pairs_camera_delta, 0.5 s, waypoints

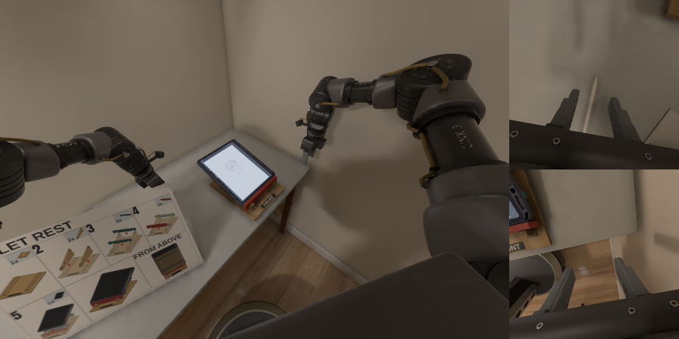R 232 -50 741, -1 70 71, 65 -54 54, 59. L -388 81 726, 14 58 80, 76 46 -46, 45. Base. Camera 632, 0 -71 -71

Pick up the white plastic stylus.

R: position x=+0 y=+0 z=+1 | L: position x=+1 y=+32 z=+32 rotation rx=+0.0 ry=+0.0 rz=+0.0 grip=-9 | base forward=+0 left=+0 turn_left=+0.0
